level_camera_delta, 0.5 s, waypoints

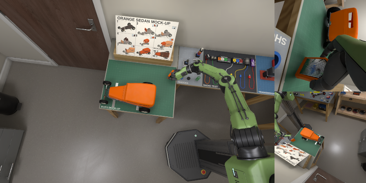R 272 1305 498, -56 70 44, -63 -1 -78, 39, tips 15 11 124, 15 86 125, 6 44 64, -10 42 57. Base. Camera 2220, 0 97 26, 100 0 0

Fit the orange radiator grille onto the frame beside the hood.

R461472518493516487486t501515498i501486499m500501499r500500499 B500500500
